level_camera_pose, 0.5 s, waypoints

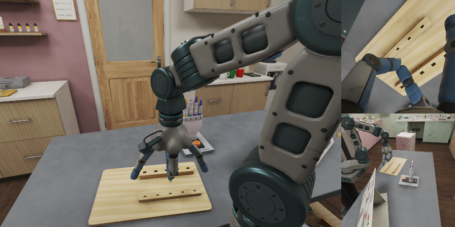R 0 359 396, 0 100 0, -14 0 99, 0, tips 0 -8 156, 102 0 154, 0 9 156, -99 0 155. Base. Camera 1322, 0 41 91, 100 0 0
R500590349500600500486500599000t500500500i500500500m500500500r500500500 B500500500

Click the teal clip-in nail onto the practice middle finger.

R504566362500600500482500598000t500512493i497500501m500481488r502500501
